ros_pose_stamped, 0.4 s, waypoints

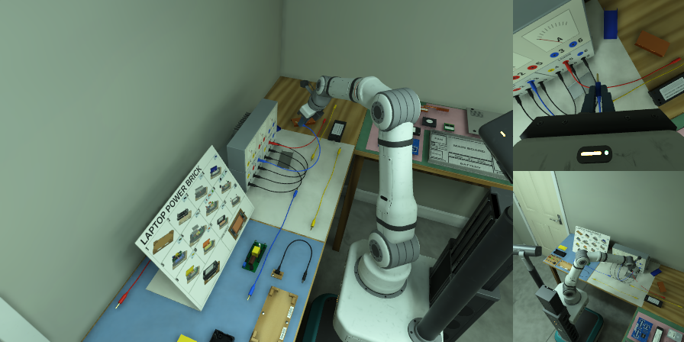R 460 -454 172, 39 -19 -90, -44 -90 0, 10. Base. Camera 225 673 965, 27 -68 -68, -94 -35 -1
pose: {position: {x: 0.4599, y: -0.4544, z: 0.1717}, orientation: {x: 0.950, y: -0.218, z: 0.218, w: 0.051}}
gripper: {position: 0.0097}
base: {forward: 0.0000, left: 0.0000, turn_left: 0.000}

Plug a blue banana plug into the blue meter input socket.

pose: {position: {x: 0.5236, y: -0.4078, z: 0.1563}, orientation: {x: 0.966, y: -0.023, z: 0.257, w: 0.007}}
gripper: {position: 0.0000}
